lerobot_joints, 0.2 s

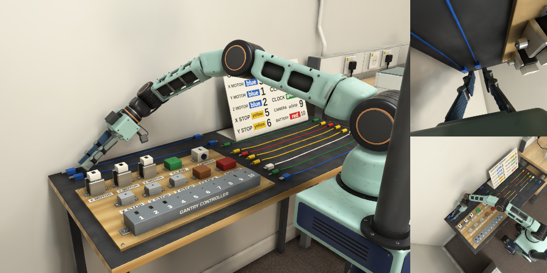R joints -11 72 16 48 45 52 80, 687 415 50, 5 79 -62, -100 5 -1, 23. Torso joints 307. Base. Camera -309 676 514, 76 -53 -37, -58 -82 -1
{"j1.pos": -10.5, "j2.pos": 72.1, "j3.pos": 15.8, "j4.pos": 48.3, "j5.pos": 45.0, "j6.pos": 52.3, "j7.pos": 80.0, "grip.pos": 17, "t1.pos": 307.4, "forward.pos": 0.0, "left.pos": 0.0, "turn_left.pos": 0.0}

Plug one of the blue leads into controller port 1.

{"j1.pos": -10.7, "j2.pos": 72.4, "j3.pos": 15.7, "j4.pos": 47.9, "j5.pos": 45.0, "j6.pos": 52.2, "j7.pos": 80.1, "grip.pos": 17, "t1.pos": 307.3, "forward.pos": 0.0, "left.pos": -0.2, "turn_left.pos": 0.0}
